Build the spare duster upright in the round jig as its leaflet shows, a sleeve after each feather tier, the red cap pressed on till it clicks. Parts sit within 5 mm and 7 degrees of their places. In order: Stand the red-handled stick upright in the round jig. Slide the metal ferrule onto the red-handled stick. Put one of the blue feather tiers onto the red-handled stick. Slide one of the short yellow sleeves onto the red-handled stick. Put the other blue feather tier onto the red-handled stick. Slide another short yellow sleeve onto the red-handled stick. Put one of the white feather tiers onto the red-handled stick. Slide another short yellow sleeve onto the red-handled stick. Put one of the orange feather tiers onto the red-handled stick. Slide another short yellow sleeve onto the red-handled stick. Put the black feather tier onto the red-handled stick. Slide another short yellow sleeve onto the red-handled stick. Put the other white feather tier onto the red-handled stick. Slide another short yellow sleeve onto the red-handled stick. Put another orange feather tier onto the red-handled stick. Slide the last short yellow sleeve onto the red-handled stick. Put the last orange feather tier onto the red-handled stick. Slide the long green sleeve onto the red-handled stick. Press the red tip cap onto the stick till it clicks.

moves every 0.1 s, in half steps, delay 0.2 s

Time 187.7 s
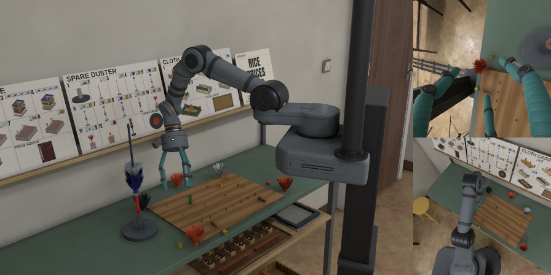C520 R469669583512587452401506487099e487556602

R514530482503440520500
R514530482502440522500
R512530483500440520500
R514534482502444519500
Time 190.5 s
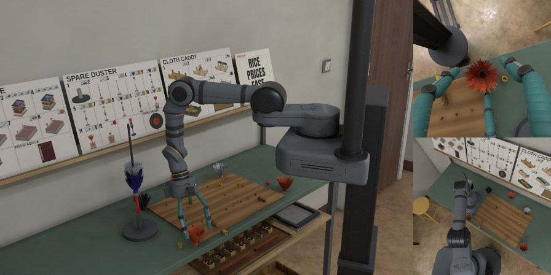C520 R478705569519594472458482411096e476578586

R500500500500500500460
R500500500500500500463
hold
hold
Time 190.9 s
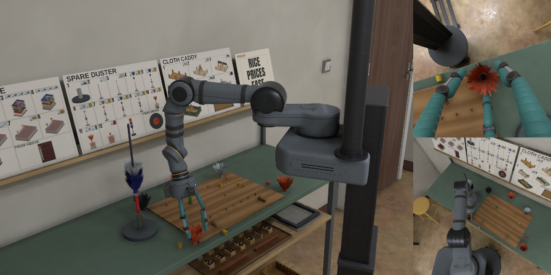C520 R478705569519594472458482411063e476578586

hold
hold
hold
hold
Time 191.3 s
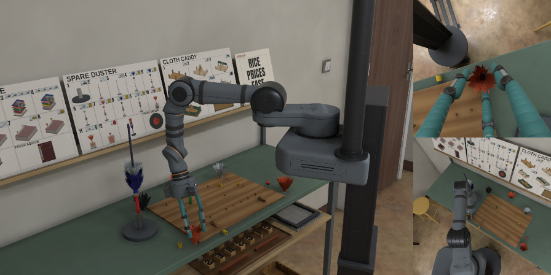C520 R478705569519594472458482411054e476578586

R500492500
R498480501
R493456508
R491434515500502500500
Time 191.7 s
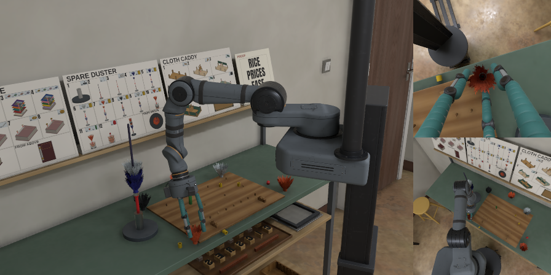C520 R478704569519594472458482411054e476576586

R486418521500506500500
R482412522502512499500
R479412522505522496500
R478416517508534497500
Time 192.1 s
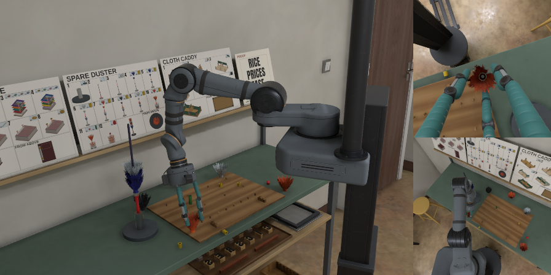C520 R475689572517594471455482413054e480561588

R477420513510546497500
R476424509513556497500
R476428509515560496500
R475430507515562496500
